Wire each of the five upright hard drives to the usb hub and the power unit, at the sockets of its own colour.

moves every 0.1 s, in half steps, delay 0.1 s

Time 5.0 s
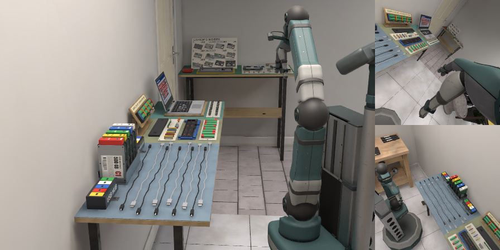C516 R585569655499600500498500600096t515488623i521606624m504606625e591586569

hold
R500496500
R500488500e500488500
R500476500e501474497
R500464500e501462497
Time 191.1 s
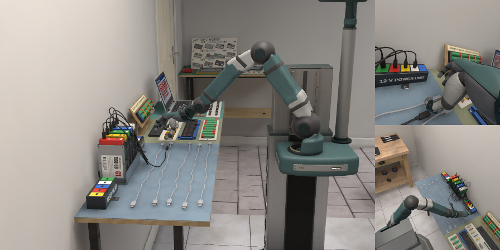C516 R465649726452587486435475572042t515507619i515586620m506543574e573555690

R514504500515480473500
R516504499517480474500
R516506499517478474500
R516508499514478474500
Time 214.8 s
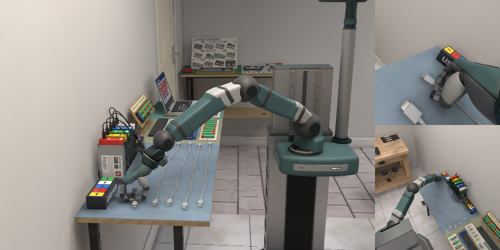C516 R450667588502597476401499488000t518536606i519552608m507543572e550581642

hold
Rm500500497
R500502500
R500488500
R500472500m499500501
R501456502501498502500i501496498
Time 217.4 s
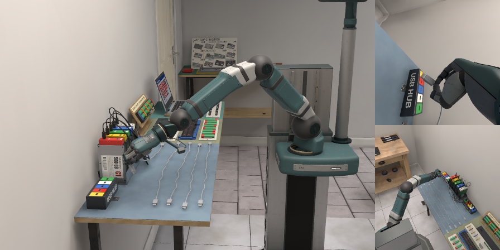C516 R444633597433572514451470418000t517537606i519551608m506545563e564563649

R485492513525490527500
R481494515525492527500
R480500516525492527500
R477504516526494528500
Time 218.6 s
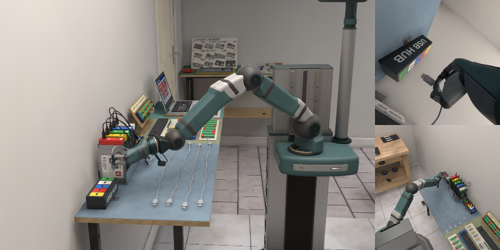C516 R427632607405513527473500404000t517537606i519551608m506545563e554573648

R478510514
R487504509500502500500
R490504507
hold
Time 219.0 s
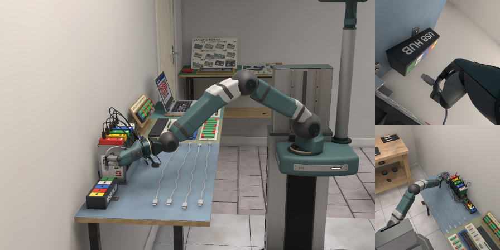C516 R422634611405512529470500404000t517537606i519551608m506545563e550577649

hold
R500498500
hold
hold
hold
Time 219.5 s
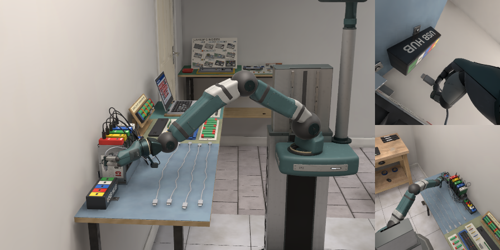C516 R421634611405512530470500405000t517537606i519551608m506545563e550577649

R502500499
R501504497503500498500
R501508497508498497500
R501510497508498497500
R501510497509498496500
R501510497511498495500
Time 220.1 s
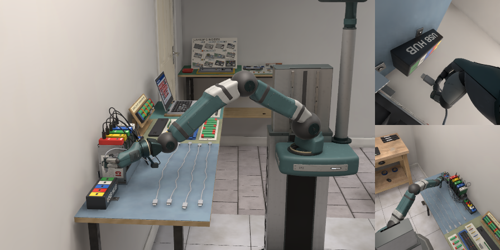C516 R421636611405512530471505404000t517537606i519551608m506545563e550578649

R499510496511498495500
R499510496512498497500
R501510497511498495500
R502510496511498495500
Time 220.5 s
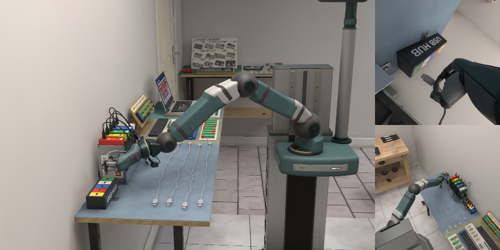C516 R421638610405513529473514405000t517537606i519551608m506545563e549578648

R501510494511498495500
R499512496509498496500
R501510497506498498500
R501510497
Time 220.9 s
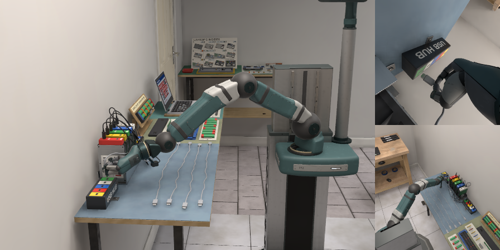C516 R421641609405514528475522406000t517537606i519551608m506545563e549579648

R499508496
R498506494
R500502493
R501502494
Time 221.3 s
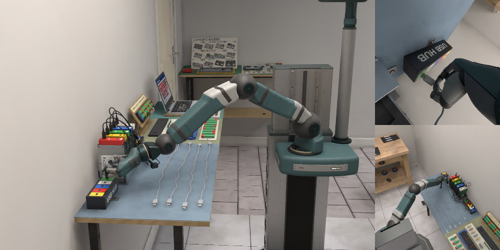C516 R421642608405514528476523406000t517537606i519551608m506545563e548580647

R502504499496500501500
R502504503488502503500
R503504508480504506500
R502506511476506507500t502509495i502492495
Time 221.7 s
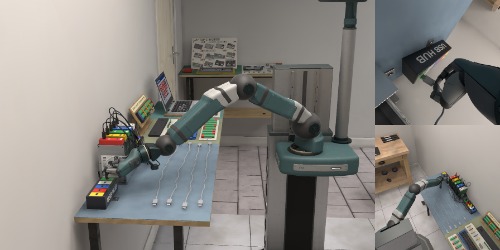C516 R421643608405514528475519405000t517537607i519551608m506545563e548580647

R499506510476506507500t502511494i502491494
R501508509480504506500t502512494i502489493
R502512506t503513493i503488492
R501516504t503515492i503487491
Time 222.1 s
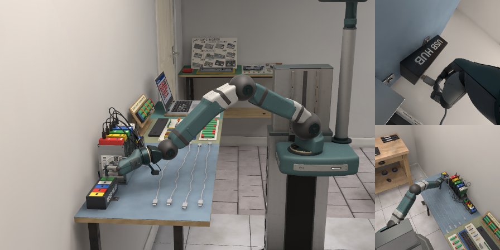C516 R422643610405513529471501404000t517537607i519551608m506545563e547581648

R499520503500500500500t503515491i503486490
R499524503
R498526501
R499528503
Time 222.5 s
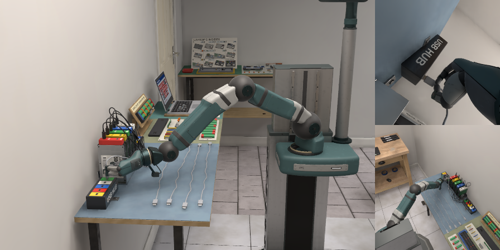C516 R422644610405513529471500404000t515537607i519552608m506545563e547582647

R499530503
R499534503501500497500
R498532504
R499536503
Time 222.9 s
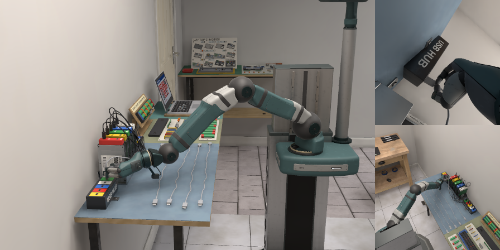C516 R422645610405512529471499404000t515537607i519552608m506545563e546583647

R499540503
R499544503
R496504498501500497500
R497504499
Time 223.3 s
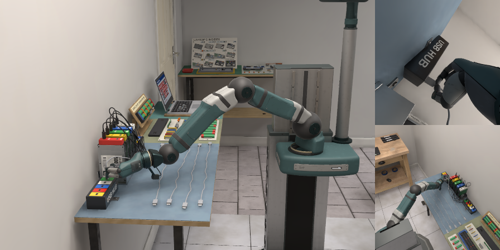C516 R422645610405512529470498404000t515538607i519552608m506545563e546584647

hold
hold
hold
hold
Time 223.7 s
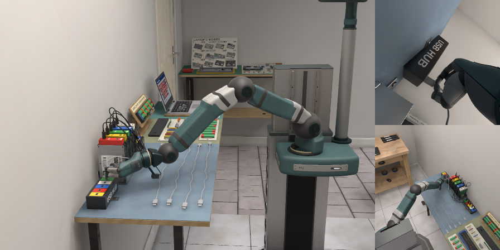C516 R422645610405513529470499404000t515537607i519551608m506545563e547583647

R500500500
hold
hold
hold
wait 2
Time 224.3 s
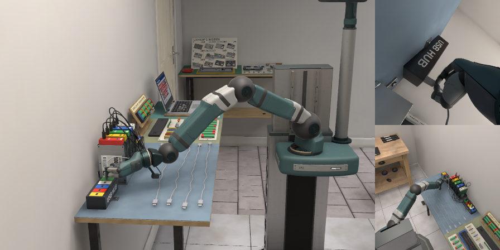C516 R422645610405513529471499404000t515537607i519551608m506545563e547582647

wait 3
Rt504513493i503490492m500500501
Rt503504497i501499496m500500502
Rt502496499i499509499m500497508
Rt502494500i499511500m500499507
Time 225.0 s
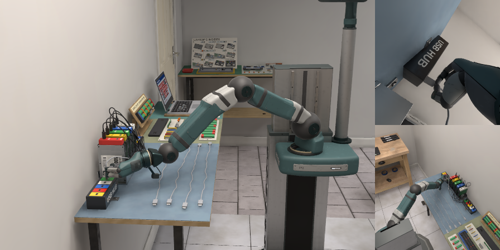C516 R422644610405513529471499404000t516537606i519552608m506545563e547582647

Rt502494501i498511501
Rt501495501i499505501m500500502
Rm500500502
R500500500t501498500m500500502
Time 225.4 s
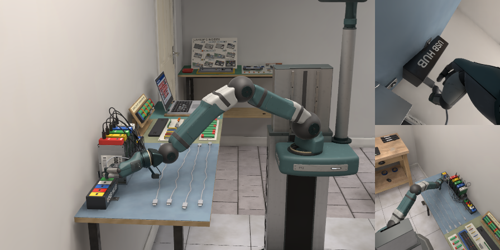C516 R422645610405513529471499404007t517531606i518563608m506543570e547582647

R506502498m500500502
R515504497502498499500m500500502
R525500495m500500502
R535496491499498498500t501501500
